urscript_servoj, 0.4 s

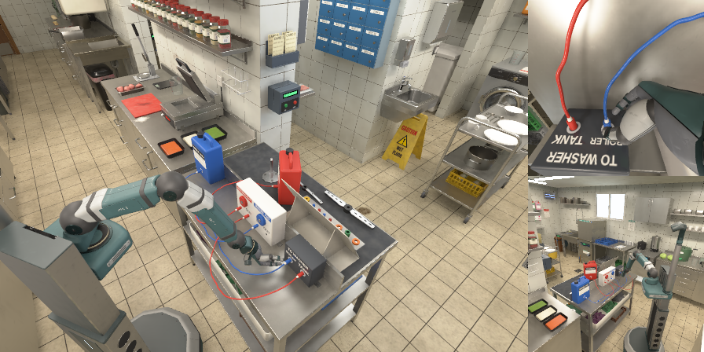R joints 63 65 89 -17 -163, 352 -631 70, 27 -94 -19, 15 23 -96, 17, tips 15 24 124, 15 70 125, 6 43 73. Torso joints 812. Base. Camera -340 -802 1138, 72 26 -64, 34 -94 1
servoj([1.1023, 1.1365, 1.5482, -0.3004, -2.8366])
rq_move(209)
set_thumb([0.015, 0.024, 0.124])
set_index([0.015, 0.070, 0.125])
set_middle([0.006, 0.043, 0.073])
set_torso([0.812])
set_base([0.000, 0.000, 0.0000])

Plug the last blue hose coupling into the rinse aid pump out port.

servoj([1.0834, 0.9620, 1.7451, -0.3221, -2.8355])
rq_move(210)
set_index([0.015, 0.069, 0.125])
set_base([0.000, 0.000, -0.0001])
